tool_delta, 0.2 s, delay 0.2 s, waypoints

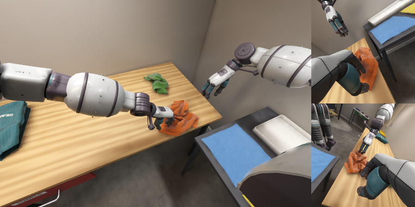R 328 530 536, 0 100 1, -96 0 -27, 36, tips 22 30 153, 30 86 155, 6 86 155. L 47 628 387, 0 100 0, -87 0 -49, 36, tips 21 -30 153, 30 -86 155, 6 -87 155. Base. Head -20 49. Camera 1498, 0 75 66, 100 0 0

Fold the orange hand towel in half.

R500500500500500502499t500500500m500500500 L500500519500500500501t500500500i500500500m500500500 B500500500 E501500
